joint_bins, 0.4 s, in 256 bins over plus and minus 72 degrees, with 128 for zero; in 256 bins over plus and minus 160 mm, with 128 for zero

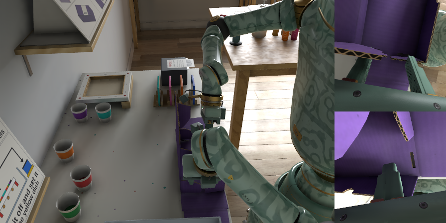R joints 79 32 -92 115 86 -74 107, 420 -24 825, 9 38 -92, -1 -93 -38, 0. L joints 39 29 -25 111 113 -135 5, 457 159 861, 0 -39 -92, -100 1 -1, 53. Torso joints 273. Base. Camera 537 652 1456, 1 -80 -60, -100 2 -4

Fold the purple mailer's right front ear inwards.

134 131 130 130 137 125 126 0 128 128 128 128 128 128 128 125 128 128 128 128
